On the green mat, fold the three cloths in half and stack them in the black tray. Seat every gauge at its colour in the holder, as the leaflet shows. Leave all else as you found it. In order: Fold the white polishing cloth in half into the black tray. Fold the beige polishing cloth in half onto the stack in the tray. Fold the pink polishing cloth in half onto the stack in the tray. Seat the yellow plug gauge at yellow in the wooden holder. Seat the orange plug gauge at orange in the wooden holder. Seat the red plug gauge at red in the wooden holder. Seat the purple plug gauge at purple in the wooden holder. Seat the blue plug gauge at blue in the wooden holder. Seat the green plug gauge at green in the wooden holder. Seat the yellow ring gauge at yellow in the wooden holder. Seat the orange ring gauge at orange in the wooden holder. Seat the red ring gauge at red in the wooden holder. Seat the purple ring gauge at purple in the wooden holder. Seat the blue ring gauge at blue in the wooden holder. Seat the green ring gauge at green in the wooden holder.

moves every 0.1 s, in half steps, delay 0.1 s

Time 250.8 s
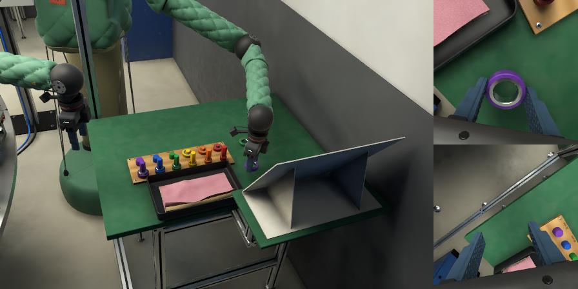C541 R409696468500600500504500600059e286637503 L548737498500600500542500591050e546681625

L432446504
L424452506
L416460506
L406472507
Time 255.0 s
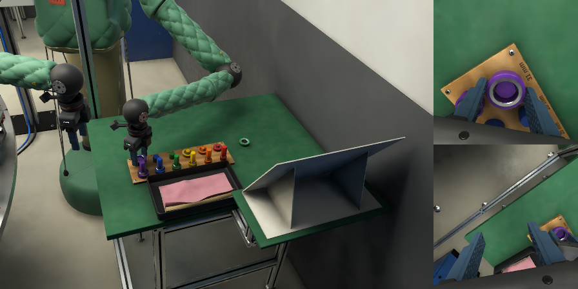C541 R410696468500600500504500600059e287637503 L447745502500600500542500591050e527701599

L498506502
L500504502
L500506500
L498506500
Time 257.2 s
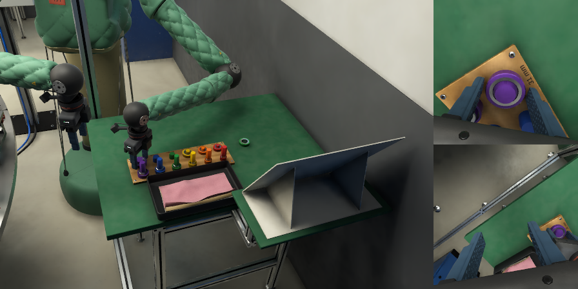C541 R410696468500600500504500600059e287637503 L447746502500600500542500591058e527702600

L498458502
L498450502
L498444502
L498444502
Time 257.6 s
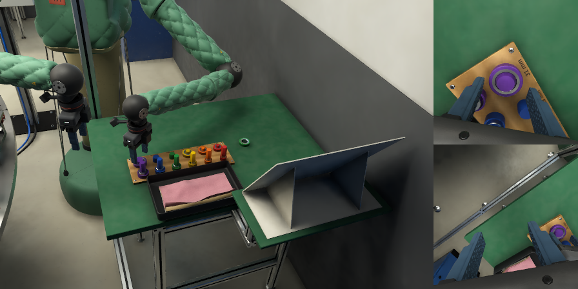C541 R410696468500600500504500600059e287637503 L447736502500600500542500591058e527700598

L498448502
L498460502
L498474502
L498488502
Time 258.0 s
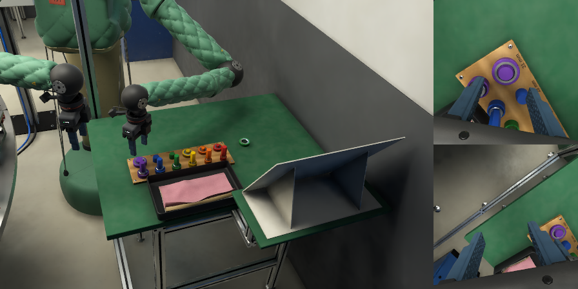C541 R410696468500600500504500600059e287637503 L447729502500600500542500591058e528698596

hold
hold
L506496502500498500500
L518496502500496498500
L538496503498494498500
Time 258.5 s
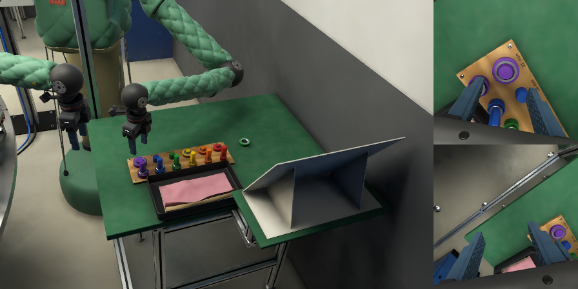C541 R410696468501600500504500600059e287637503 L448729502500600500541500591058e529697597

L554498505498492498500
L574498506500488498500
L590496506500486498503e535464537
L598496505500484498500
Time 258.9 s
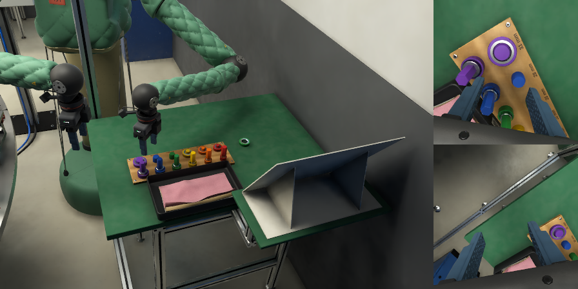C541 R410696468500600500504500600059e287637503 L461729502501600500535500594058e535691605

L600496507500484496500
L600496507500484496500
L602496505498484496500
L604498505498484496500
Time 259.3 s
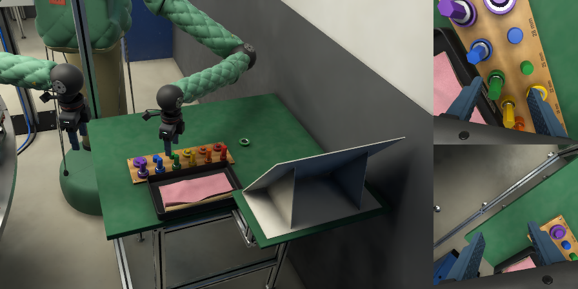C541 R410696468500600500504500600059e287637503 L482729503503600500524499597061e543682615

L604496507498484496500
L602496507500484496500
L604494507500484496500
L604496505500484496500
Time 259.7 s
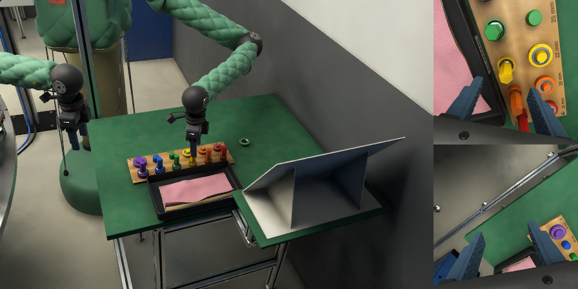C541 R410696468501600500504500600059e287637503 L507729504506600500511499599061e548674623

L602496505498482496503e514468518
L602496507500484498500e510474514
L604494507500484496500e508480512
L602496507500484496500
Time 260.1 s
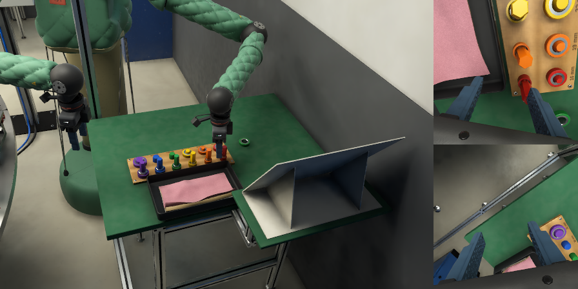C541 R410696468501600500504500600059e287637503 L525729505507600500501499600064e552666628

L604498505498484496500
L602498505498484496500
L604498505500484496500
L604500505500484496503
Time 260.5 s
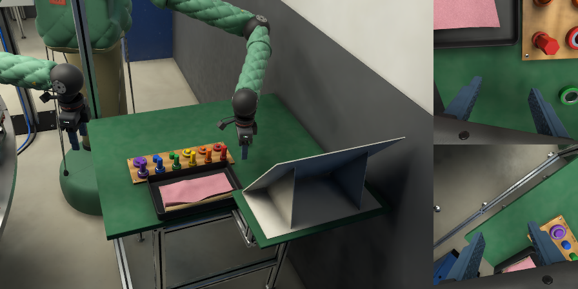C541 R410696468500600500504500600059e287637503 L550730505509600501488500599064e554662631

L602500503500486496500
L602500503500486496500
L602500503500484496500
L602500503500484496500
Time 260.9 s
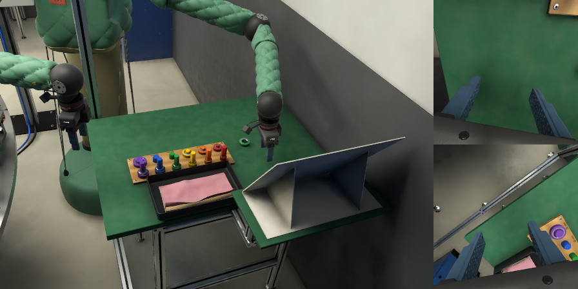C541 R410696468500600500504500600059e287637503 L569731506511599503479500598067e553662631

L600500503500486496500
L604502505500488496500
L602502505500490496503e487524452
L598504505500492496500
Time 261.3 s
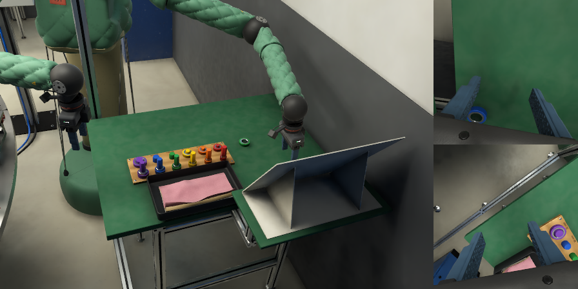C541 R410696468500600500504500600059e286637503 L590732506512599504469500595067e552664626

L592508503
L584512504500498498500
L578514504
L564518502
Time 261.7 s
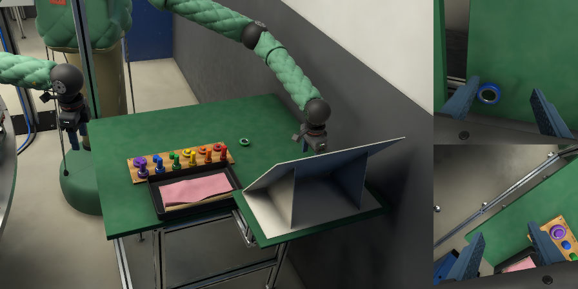C541 R410696468500600500504500600059e286637503 L609734506513599505466500594070e550667619

L552520503
L538518503
L530512503
L518508502
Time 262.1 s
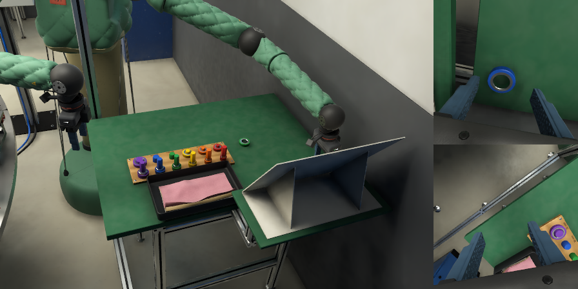C541 R410696468500600500504500600059e286637503 L621740506513599505466500594070e548669613

L512504502
hold
hold
hold
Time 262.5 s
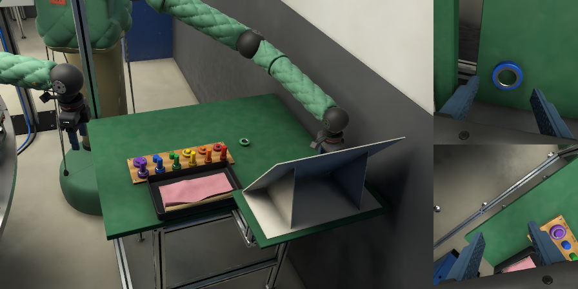C541 R410696468500600500504500600059e286637503 L623741506513599505467500594070e547670611

L498500504
L498504504
L498512504
L498516506
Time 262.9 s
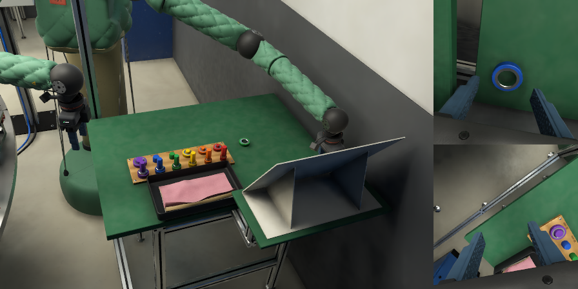C541 R410696468500600500504500600059e286637503 L623742506513599505467500594070e547671610

L498520506
L498520506
L498520504500498500500
L498518504500498500495
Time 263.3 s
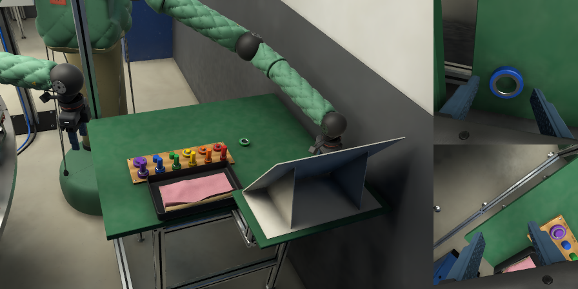C541 R410696468500600500504500600059e286637503 L623748506513599505466500594070e546673609

L498512502
L498508504
L496502504
hold
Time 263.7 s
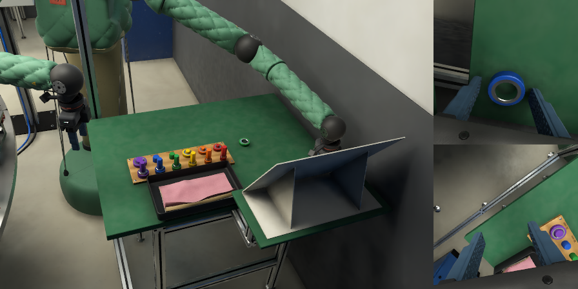C541 R410696468500600500504500600059e286637503 L623750506513599505466500594065e545674609

hold
L498496502500500498488
hold
hold
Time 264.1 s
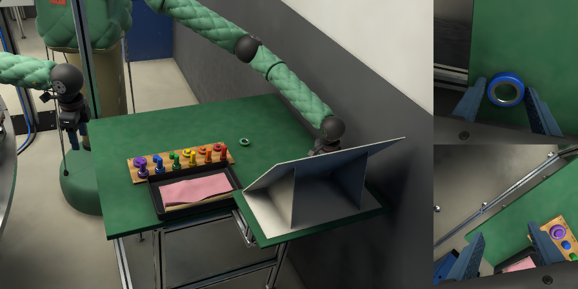C541 R410696468500600500504500600059e286637503 L623750506514599505466500594053e545674608

hold
L498494504498500500479
hold
hold
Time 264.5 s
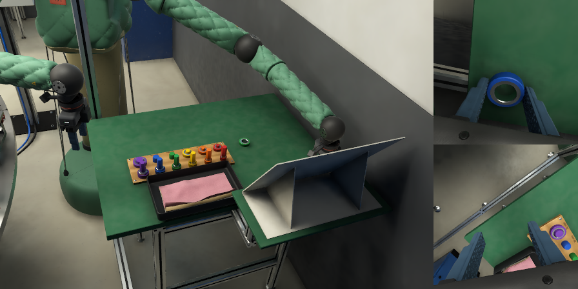C541 R410696468500600500504500600059e286637503 L623750506514599505466500594047e545674609

hold
L496496504500500500490
L496496504500500500490
L496496504500500500490
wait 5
L498490504
L498484504
L498474504
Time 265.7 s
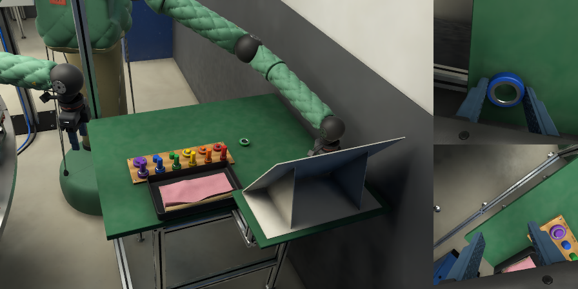C541 R410696468500600500504500600059e286637503 L623750506513599505466500594047e545674609

L496466504
L488456504
L478446503e502486498
L464444503e506484504
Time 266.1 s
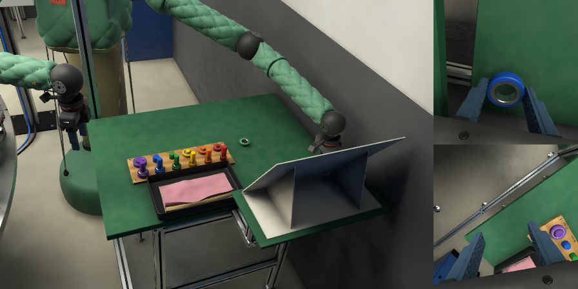C541 R410696468500600500504500600059e286637503 L620741506514599505466500594047e547670613

L452444503
L440444504
L432446504
L422452504500502502500
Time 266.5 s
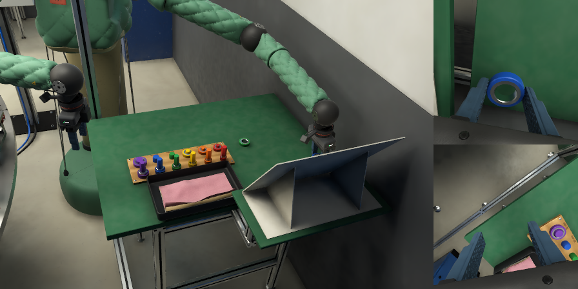C541 R410696468500600500504500600059e286637503 L608731506514599505466500594047e551665621

L416460504500506502500
L410472502500510502500
L402482503500512500500
L394490503500514500500e502498510
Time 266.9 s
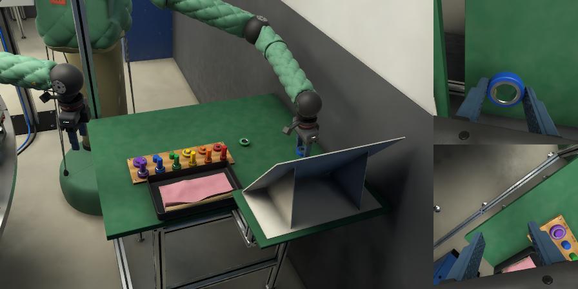C541 R409696468500600500504500600059e286637503 L592726506514599504472500596047e553661628

L392492503500516502500
L394494503500518502500
L394496503500518502500
L392496503500516500500
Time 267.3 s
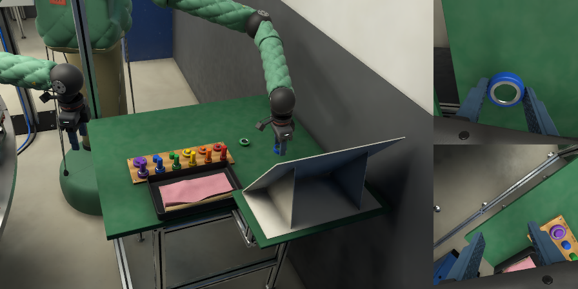C541 R409696468501600500504500600059e286637503 L570726507515599502484500599047e555657633

L392496501500516500500
L390496501500518502500
L392496503500518502500
L390496503500516500500
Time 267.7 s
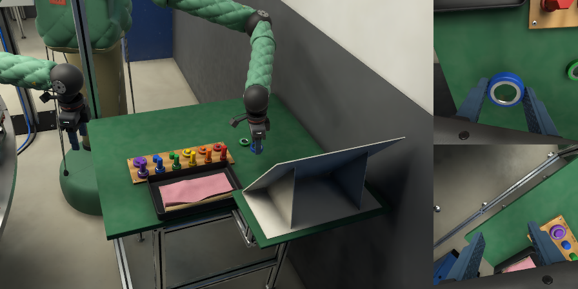C541 R410696468500600500504500600059e287637503 L546726507515599500497500600047e554659633

L394496501500516500500
L392498501500518502500
L392496503500518502500e485540470
L392496503500516500500e485538468
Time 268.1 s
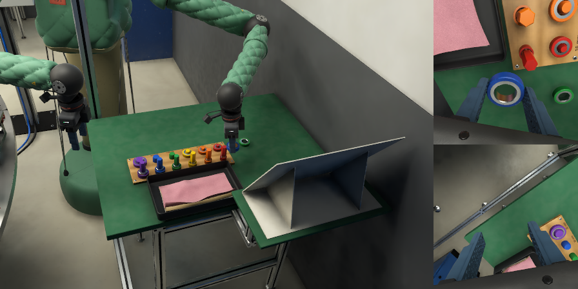C541 R410696468500600500504500600059e287637503 L524726507514599499510500600047e553664630

L392494501500516500500
L392496501500518500500
L390496501500518500500
L392496503500516500500
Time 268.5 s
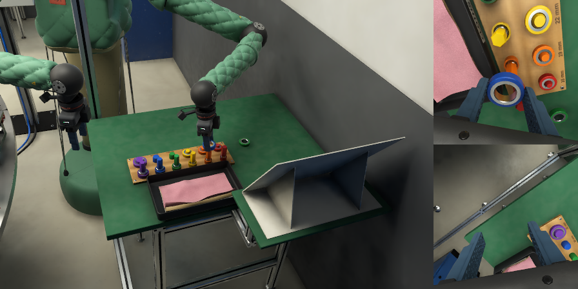C541 R409696468500600500504500600059e287637503 L505726507514599497520500598047e550671624

L394496503500516500500
L392496501500518500500
L392496501500518500500
L394498503500516500500
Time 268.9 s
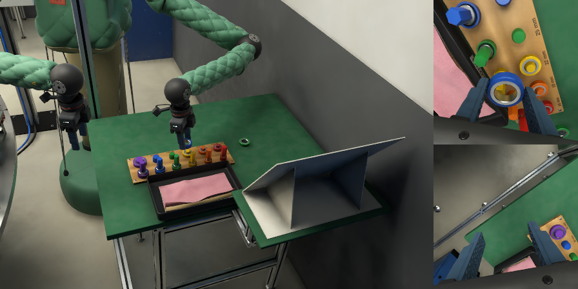C541 R410696468500600500504500600059e287637503 L483726507514599495532500595047e544681616

L402500503500514500500
L416504502500512502500e467540453
L432512502500510502500
L454520503
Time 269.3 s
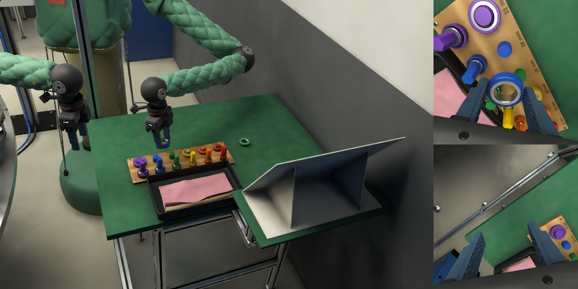C541 R409696468500600500504500600059e287637503 L465728507513599494541500591047e538689608

L470526503500502500500
L482532502500502500500
L490534502
L496532502
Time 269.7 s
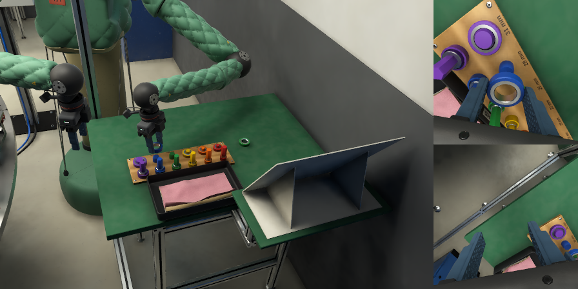C541 R410696468500600500504500600059e287637503 L462735507513599494542500591047e535693607

L498526502
L500518502
L498510502
hold
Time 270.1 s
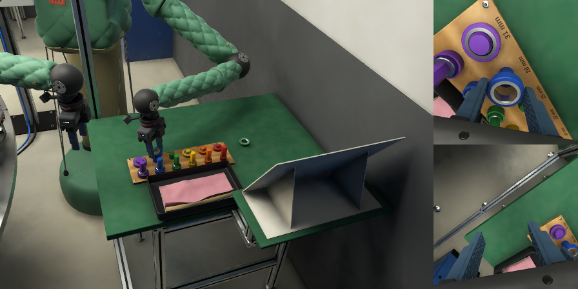C541 R410696468500600500504500600059e287637503 L462740508513599494542500591047e535694608

hold
hold
L498496500
L498498500
L498502500
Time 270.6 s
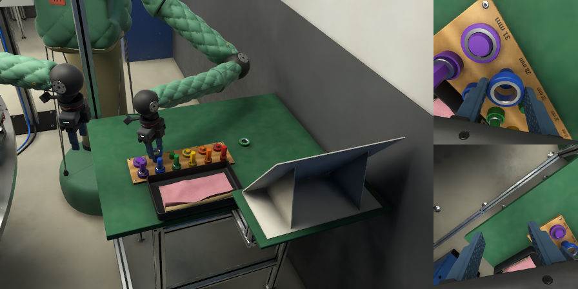C541 R410696468500600500504500600059e287637503 L462740507513599494542500591047e535694608

L498504502
L498506502
L498506502
L498506502
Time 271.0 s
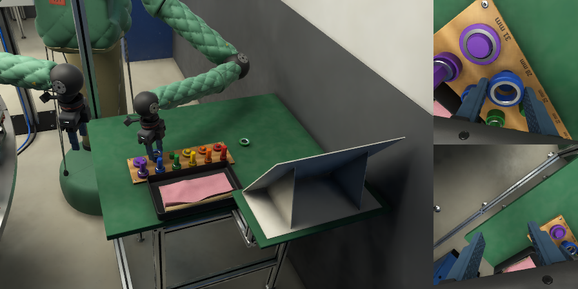C541 R410696468500600500504500600059e287637503 L462742507513599494542500591047e534695608

L498506502
L498506502
L498506502
L500506502
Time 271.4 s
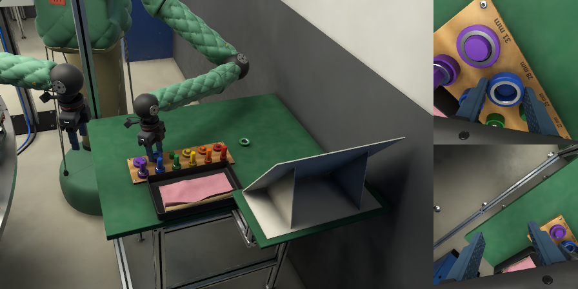C541 R410696468500600500504500600059e287637503 L461744507513599494542500591047e534696608

L500506502
L498506502
L498504500
L498504500
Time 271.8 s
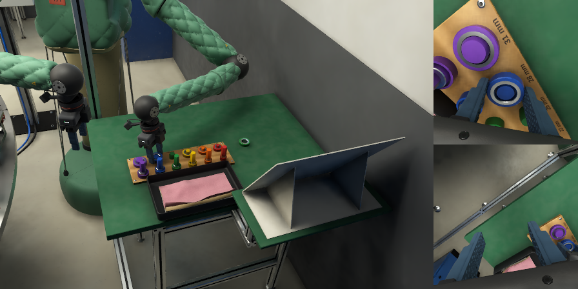C541 R410696468500600500504500600059e287637503 L462746507513599494542500591047e534696609

L498504502
L498506502
L498506502
L498504502
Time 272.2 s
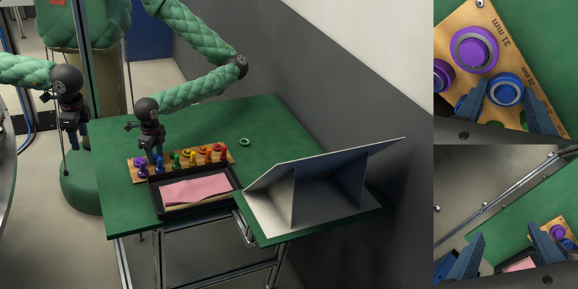C541 R410696468500600500504500600059e287637503 L462747507513599494542500591047e534697609

L498506502
L498496502
hold
hold
